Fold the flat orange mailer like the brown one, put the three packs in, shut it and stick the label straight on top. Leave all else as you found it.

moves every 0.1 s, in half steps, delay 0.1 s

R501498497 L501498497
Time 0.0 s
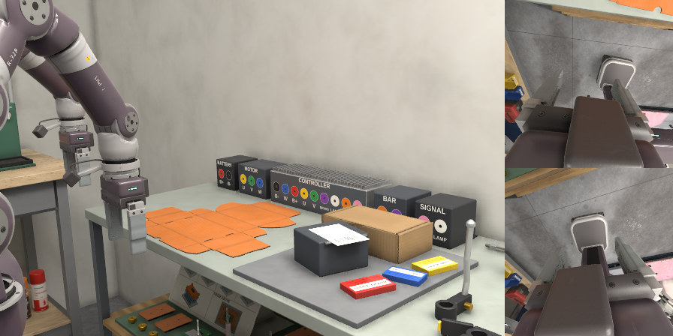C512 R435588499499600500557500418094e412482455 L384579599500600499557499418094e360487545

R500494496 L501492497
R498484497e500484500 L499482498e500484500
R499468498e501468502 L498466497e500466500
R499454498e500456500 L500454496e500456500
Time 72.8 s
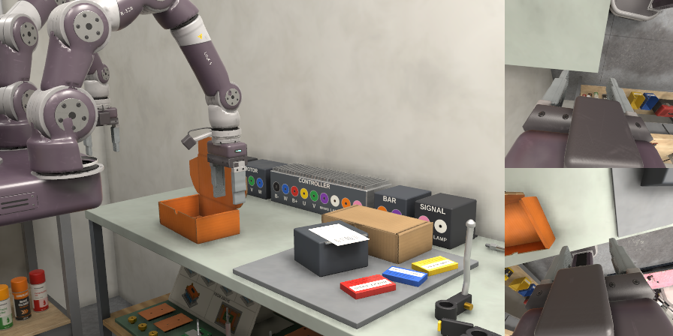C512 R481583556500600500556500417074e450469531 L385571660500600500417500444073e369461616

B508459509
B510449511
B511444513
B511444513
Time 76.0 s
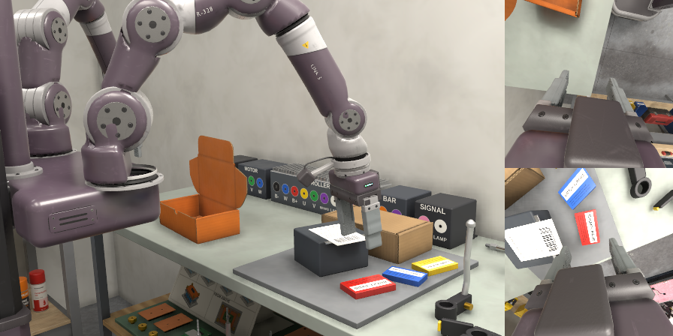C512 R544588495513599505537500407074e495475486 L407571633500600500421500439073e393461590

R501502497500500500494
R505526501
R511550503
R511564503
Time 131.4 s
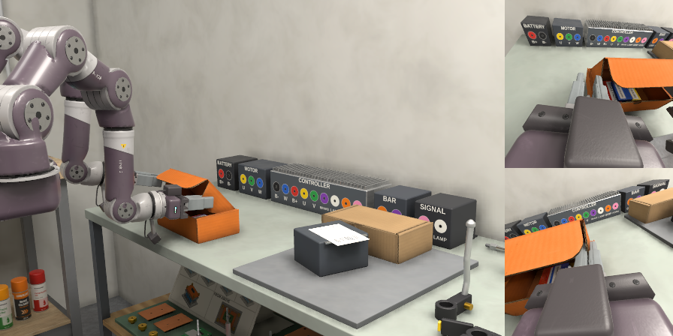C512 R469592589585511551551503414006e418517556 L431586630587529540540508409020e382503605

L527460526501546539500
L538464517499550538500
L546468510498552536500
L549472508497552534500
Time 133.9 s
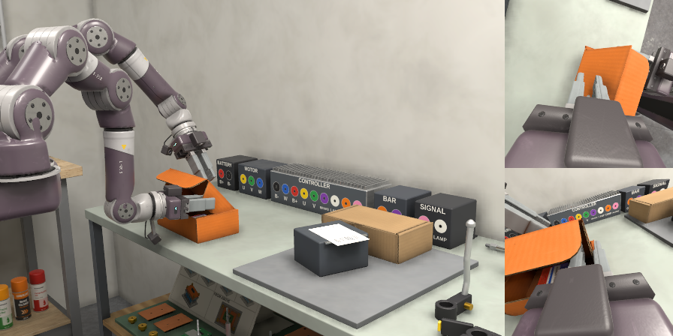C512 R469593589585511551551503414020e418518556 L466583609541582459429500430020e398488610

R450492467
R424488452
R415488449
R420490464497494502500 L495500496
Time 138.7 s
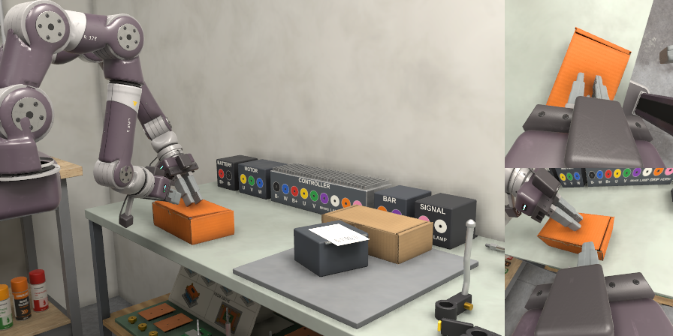C512 R451586575544547576586500450000e431490535 L457597603542582461431500427020e398492609

R558478453499500498500 L496506498
R533486473
R510494489
hold
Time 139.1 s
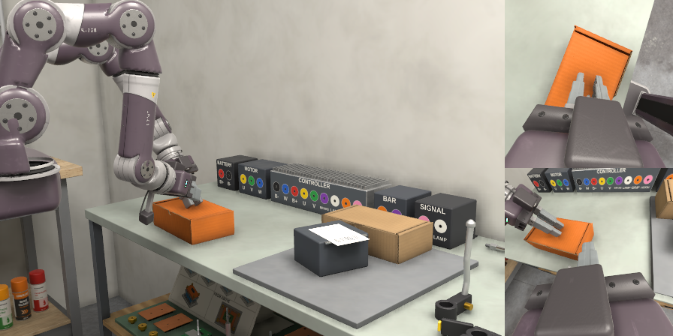C512 R463582565544547576587500450000e439485521 L457598603542582461432501427021e398493609

hold
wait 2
R498498501
hold
R498498501
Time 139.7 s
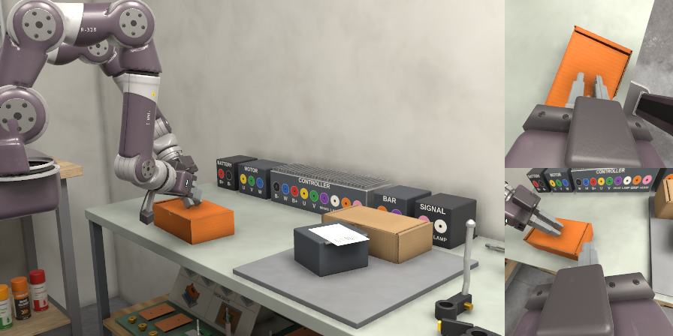C512 R463582565544547576586500450000e439485521 L457599603542582461432501427021e398493609

hold
hold
R527478474509518515535 L493472504502506503515
R555458448519534528500 L487446513504512507500
R568456435523540535500 L478440530506514506500
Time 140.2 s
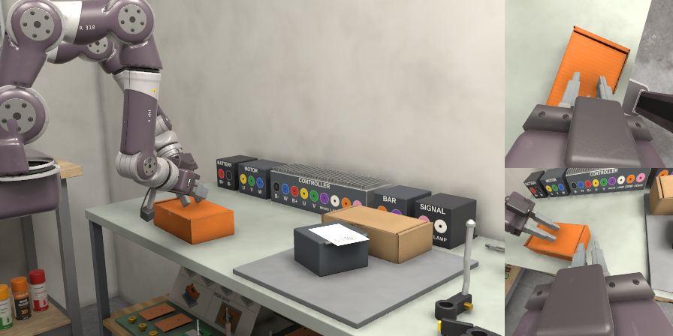C512 R469577560549547574579512440035e439481516 L456593604539583461428500430036e397489609

R570466434525542534500 L466454544506516506500
R571480436527542533500 L459462553506516506500
R572492438527542533500 L458466558506514506500
R571498436529542532500 L458466558506514506500
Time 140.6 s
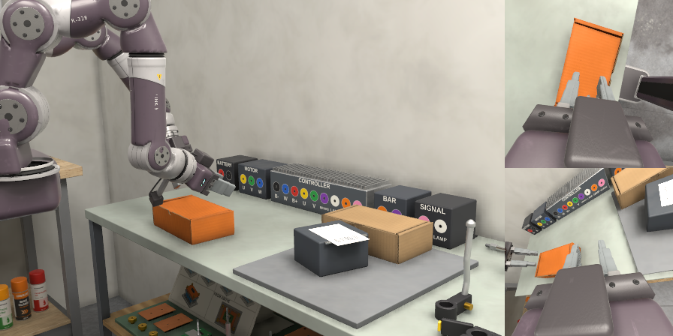C512 R482573548558546568555539427035e441478508 L449586613532586460422500437036e393484612

R570498434530544531500 L459468553506514506500
R572498433530544531500 L473478533505510504500
R573498435531542528500
R570498434533542527500
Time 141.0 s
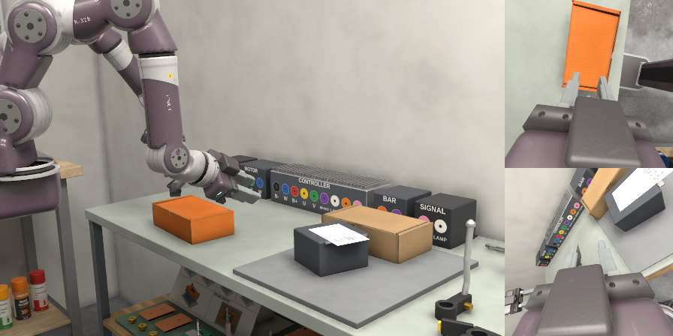C512 R497573534567545559520565427035e445479500 L443581622527588461417500444036e389481616

R570498434534544526500
R571502436536544525500
R571508436537542522500
R568526438536540520500
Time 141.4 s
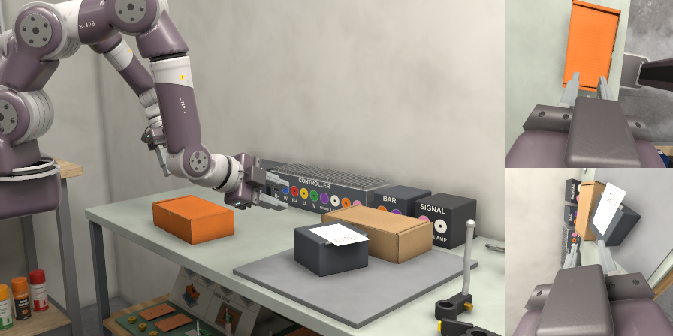C512 R515574518576544547482585450035e450482492 L443581622526588461417500444036e389481616

R564544440535540519500 L498498501
R560560445532536518500
R551564453527532514500
R529540471516520507500
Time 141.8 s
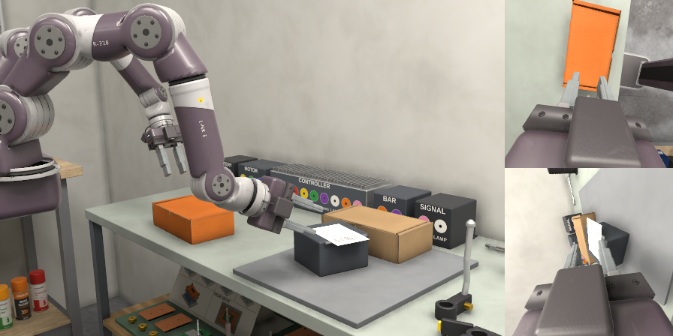C512 R526584507581544539463590476035e456491488 L443581622526588461417500444036e389481616

R508514490505508501500
hold
hold
R497496502500500500500
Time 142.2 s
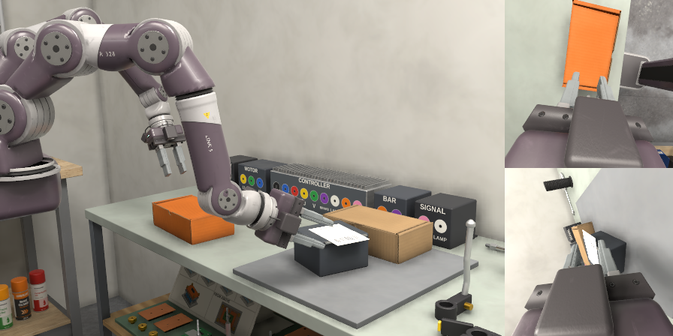C512 R529588505583544536460590483035e459497487 L443581622526588461417500444036e389481616

hold
hold
L498498501
hold
hold
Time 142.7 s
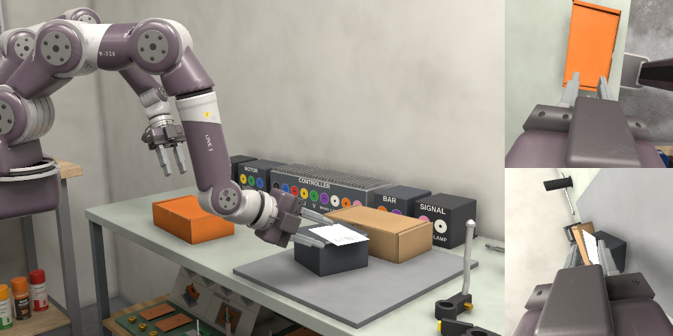C512 R529588505582544536460590483035e459497487 L443581622526588461417500444036e389481616

R511512510505500490500
R525526518509502480500
R533528520510502478500
R535522519510500478500
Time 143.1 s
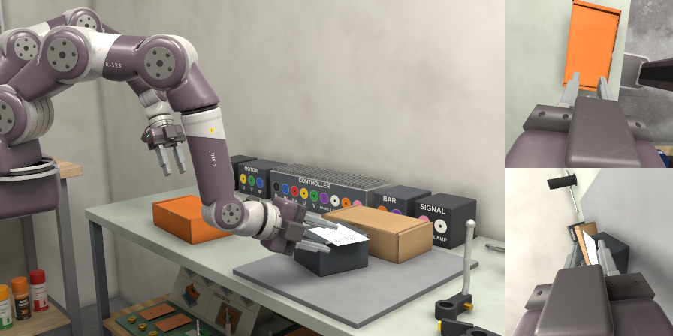C512 R534592508587533537470594487035e462507489 L444581622526588461417500444036e389481616

R535518519509500480500
R532514518507500484500
R521506511504502491500
R505500504
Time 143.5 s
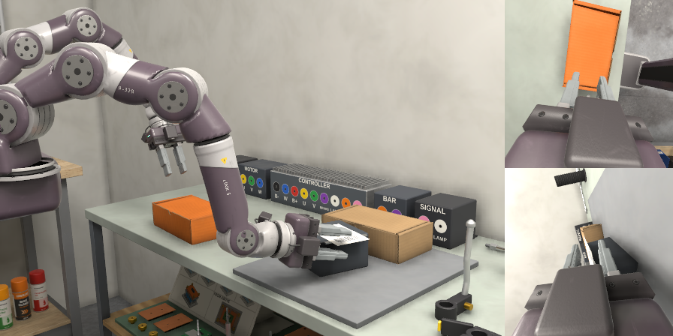C512 R541596511590522538480598492035e464517490 L444581622526588461417500444036e389481616

R498496501501500497500
hold
R497498499500500500500
R497498499500500500465
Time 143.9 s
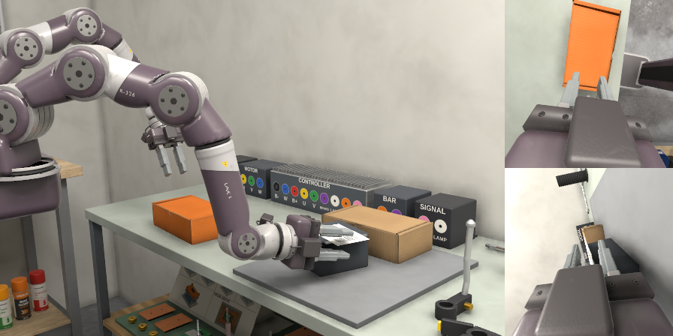C512 R541596511590521538481598492035e465519491 L443581622526588461417500444036e389481616

hold
hold
hold
R499500503
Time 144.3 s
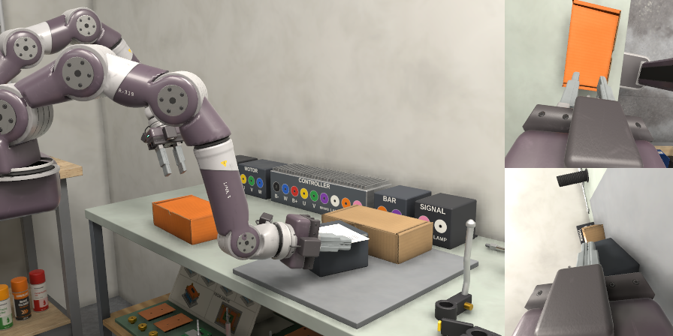C512 R541595511590520538481598492000e465519490 L443581622526588461417500444036e389481616

R500494500
R502488496
R503476493
R504464491
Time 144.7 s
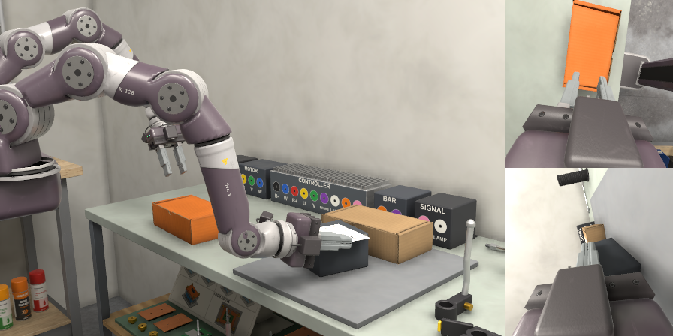C512 R541594510590520539481598492000e464518490 L444581622526588461417500444036e389481616

R503446489
R496432493
R471440525500498500500
R442460559500496500500
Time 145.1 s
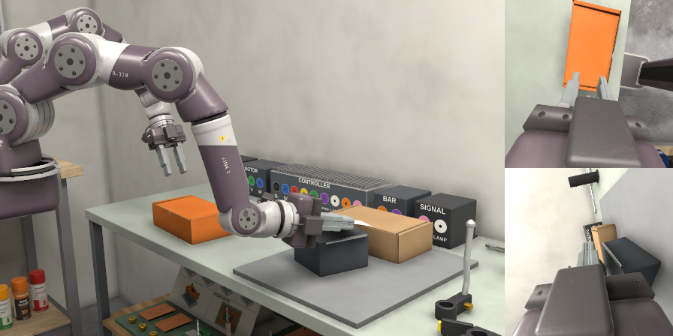C512 R540582510590521539481598492000e462505491 L444581622526588461417500444036e389481616

R428474574499496498500
R426480578501494497500
R426486578502494499500
R423492577502494499500
